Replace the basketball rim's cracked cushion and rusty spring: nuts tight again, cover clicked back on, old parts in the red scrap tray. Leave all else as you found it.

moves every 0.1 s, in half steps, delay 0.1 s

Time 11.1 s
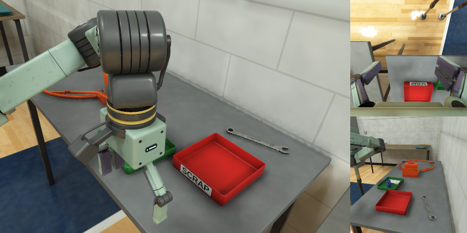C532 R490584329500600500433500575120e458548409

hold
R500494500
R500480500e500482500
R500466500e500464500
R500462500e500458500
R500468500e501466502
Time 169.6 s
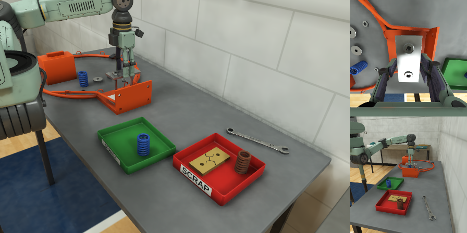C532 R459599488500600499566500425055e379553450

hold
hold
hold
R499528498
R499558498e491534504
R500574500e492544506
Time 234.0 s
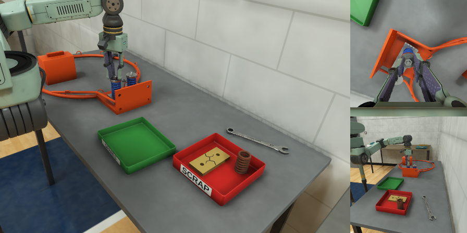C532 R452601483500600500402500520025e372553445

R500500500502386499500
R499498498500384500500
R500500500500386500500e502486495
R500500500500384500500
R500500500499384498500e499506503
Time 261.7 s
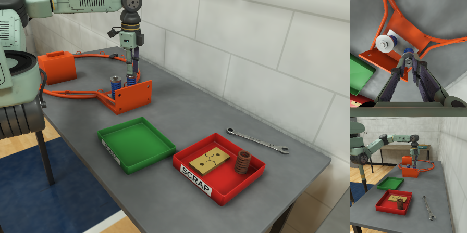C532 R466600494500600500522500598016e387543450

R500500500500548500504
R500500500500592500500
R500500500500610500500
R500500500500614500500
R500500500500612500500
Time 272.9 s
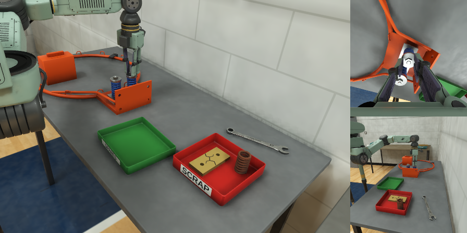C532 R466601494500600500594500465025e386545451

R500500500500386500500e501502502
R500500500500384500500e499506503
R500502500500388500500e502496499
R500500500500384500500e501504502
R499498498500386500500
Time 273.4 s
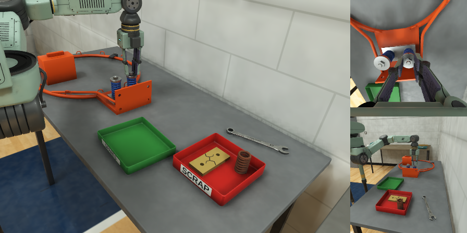C532 R466601494500600500575500566025e386545451

R500500500500392500487
R500500500500436500500
R500500500500476500500
R500500500
R501500502500502500493
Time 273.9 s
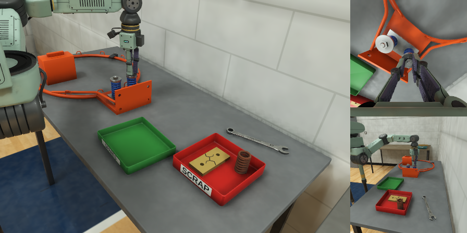C532 R466601494500600500521500598017e387542450

R501500502500502500500
R501500502500500500493
R501500502500500500504
hold
hold
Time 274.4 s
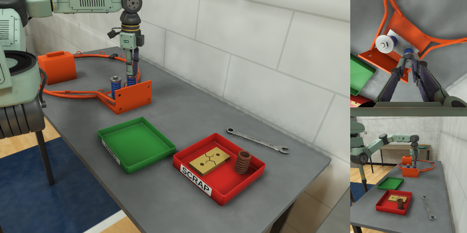C532 R466601494500600500521500598016e387542450

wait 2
R501500502500548500500
R501500502500596500500e496532511
R501500502500612500500
R501500502500610500500
R501500502499612498500
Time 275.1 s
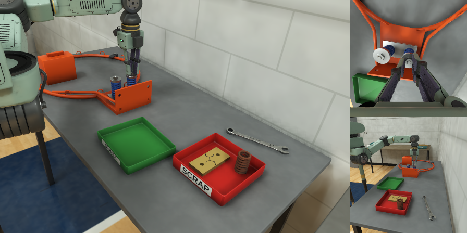C532 R466601494499600500570501571016e387547451

R501500502499612498500
R503500501501612497500
R502500499501610497500
R502500499500612500500
R502500499500612500500
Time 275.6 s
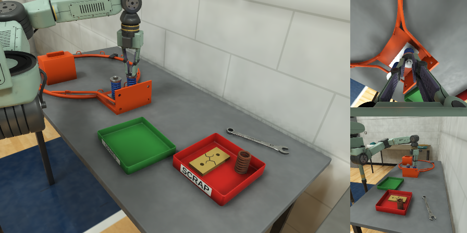C532 R465601494500600500596500474016e386553453

R502500499499612498500e499510503
R502500499499612498500e500498500
R502500499500612500500
R501500497500612500500
R501500497498612501500e499496498
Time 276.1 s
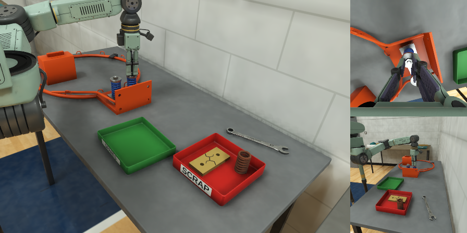C532 R466601494500600501524501403016e386556454

R501500497498612501500e501488497
R499500498498614501500
R499500498498606501490
R499500498498584501500e500502500
R499500498500564500500e498480494
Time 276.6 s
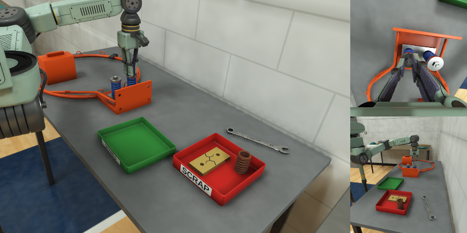C532 R466601494500600500427500431016e386557455

R499500498500556500500
R499500498498554501500
R499500498498554501500
R499500498500552500500
R497500499500538500500
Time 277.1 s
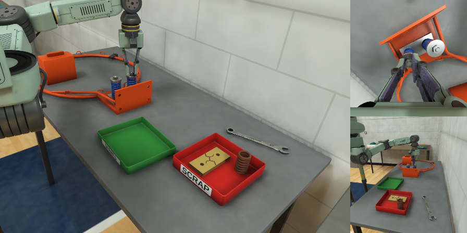C532 R466601494500600500402500480016e386556454

R497500499500526500500
R498500501499520503500
R500500500500492500500
hold
hold
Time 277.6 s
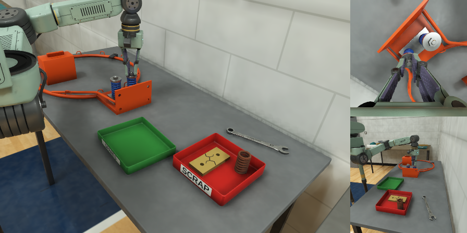C532 R466601494501600500400501499016e386557455

hold
hold
R500500500500526500500
R500500500501548502500e500480496
R500500500501536502500
R500500500500514500512
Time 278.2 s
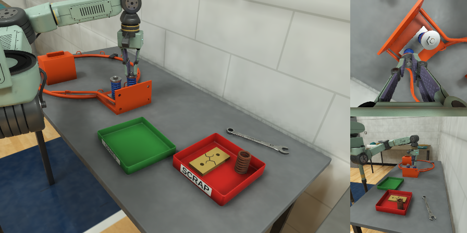C532 R466601494500600500401500514016e386556454

hold
hold
R498500501
hold
R500500500
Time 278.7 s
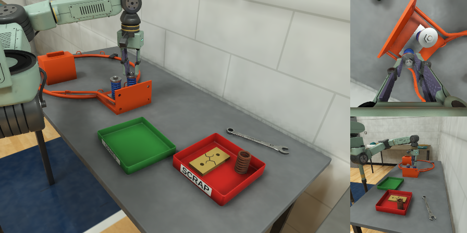C532 R466601494500600500402500520028e386555454

hold
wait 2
R500484500
R502468499500494500510
R516460491501462502500e515466495
R533466481501430502500e527458497
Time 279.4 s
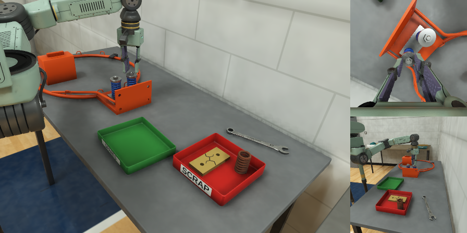C532 R466597494500600500402500518028e386553454

R556488469500414500500e538464501
R574510459499408498500
R579518457499410498500
R583518455500406500500
R581518456500408500500e561500515
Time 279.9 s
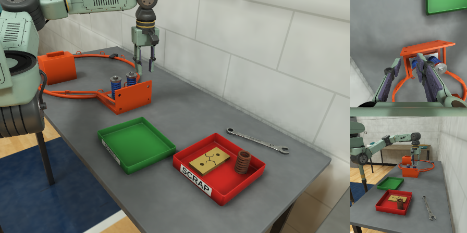C532 R482595485500600500417500444038e397544455

R579520457500408500500e561508515
R579520457499406498500e563504510
R579518457501410497500e561514511
R580518454502408499500e569510507
R581520456500408500500
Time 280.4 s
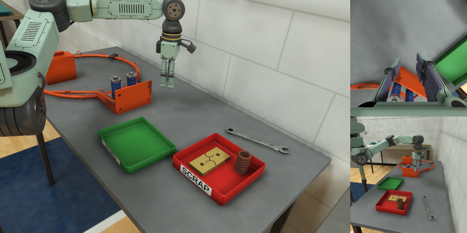C532 R504601473500600500490500400038e415545458

R581518456499406498500e574510501
R579518457499408498500e572518499
R578520458500410500500e572504491
R580518454502408499500e575494483
R580518454502406499500
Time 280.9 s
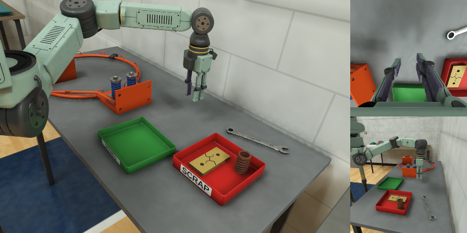C532 R527606461500600499570500429038e437547457

R579518457501408497500
R578518458499410498500
R580518454500406500500
R579518457502408499500
R583518455502408499500
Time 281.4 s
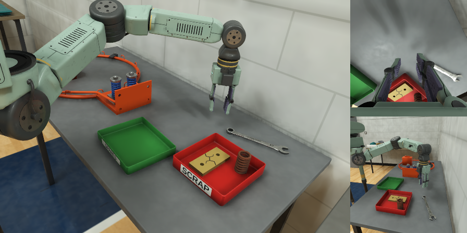C532 R549611449499600500600501509038e459546450

R579518457499408498500
R578520458501410497500
R566516465502424499500
R549510472500444500500
R526506484501468497500
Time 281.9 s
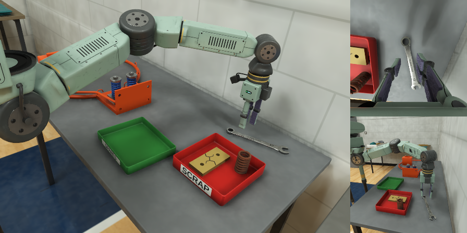C532 R570616438499600500561500580038e480550436

hold
R501500502
hold
hold
R499528498
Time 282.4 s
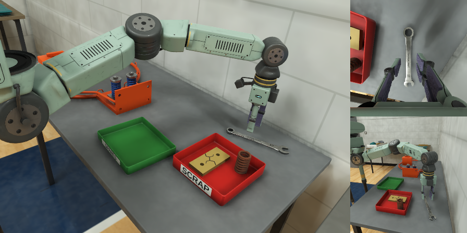C532 R574617436500600501549499587038e483551434

R499554498498502501500
R500556500
R502540499
R500520500
R500508500
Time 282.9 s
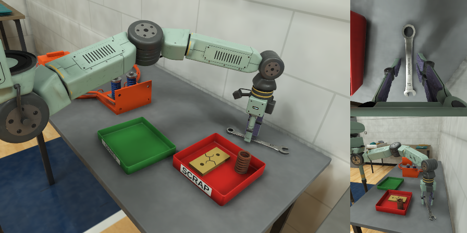C532 R574627436500600500550500587038e484556435

hold
R500500500
R500500500500500500462
hold
hold
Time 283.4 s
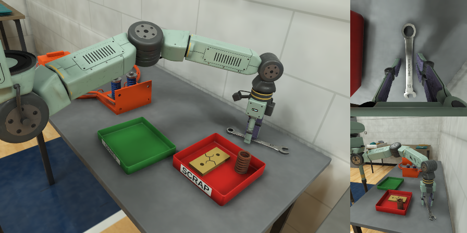C532 R574628436500600500550500587035e484556435

hold
hold
hold
hold
hold
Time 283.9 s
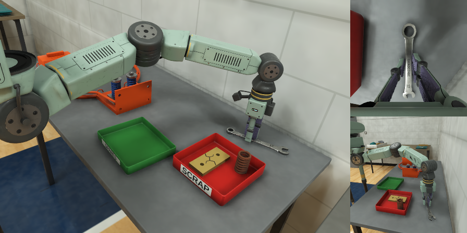C532 R574628436500600500550500587017e484556435

hold
hold
R500468500
R500436500
R500416500
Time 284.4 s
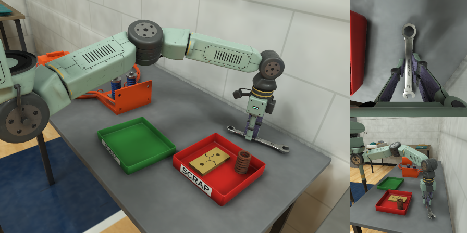C532 R574624436500600500550500587017e484555435

R494416502
R469426520500508500500
R439440540500518500500
R413460555498520501500
R403478562498518501500e406490565
